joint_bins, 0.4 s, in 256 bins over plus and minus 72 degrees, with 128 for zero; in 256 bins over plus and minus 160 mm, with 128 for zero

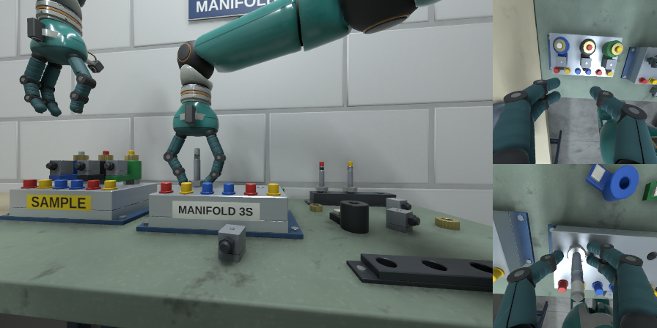R joints 138 16 -88 60 113 -87 155, 504 145 76, 0 1 -100, 11 -99 -1, 34, tips 0 -26 145, 12 26 147, -12 25 147. L joints 138 97 -81 93 -69 112 -60, 463 397 217, 1 -1 -100, 0 -100 1, 44, tips 0 32 146, 12 -30 147, -12 -30 147. Torso joints 369. Base. Head 6 0. Camera 183 9 104, 99 10 0, 10 -99 0

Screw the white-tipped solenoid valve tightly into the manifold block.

124 128 135 129 122 124 48 69 128 128 128 128 128 128 128 128 128 128 128 128 128 128 128 128 91 128 128 128 128 128 128 128 128 128 128 128 128 128 128 128
